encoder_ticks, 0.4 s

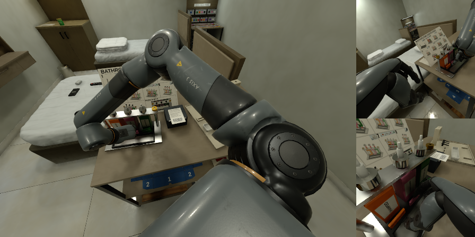R joints 105 27 -113 87 -97 82 11, 549 -53 63, 52 7 -85, -14 -98 -17, 37, tips 17 10 124, 27 82 125, 6 44 75, -13 41 66. L joints 61 74 -32 69 121 -87 -28, 616 356 304, -16 -30 -94, -68 72 -12, 12, tips 17 -26 124, 25 -67 125, 6 -44 75, -13 -40 66. Torso joints 612. Base. Head -38 48. Camera 112 -48 565, 53 -41 -74, -62 -79 0
3244,2361,762,3039,943,2979,2170,37,17,10,124,27,82,125,6,44,75,-13,41,66,2748,2889,1680,2838,3421,1063,1733,12,17,-26,124,25,-67,125,6,-44,75,-13,-40,66,612,0,0,2048,1616,2594

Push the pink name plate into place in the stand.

3255,2376,767,3055,950,2982,2167,37,17,10,124,27,83,124,6,43,75,-13,41,66,2747,2891,1681,2840,3422,1064,1734,12,17,-26,124,26,-66,125,6,-43,75,-13,-40,66,612,0,0,2048,1617,2594
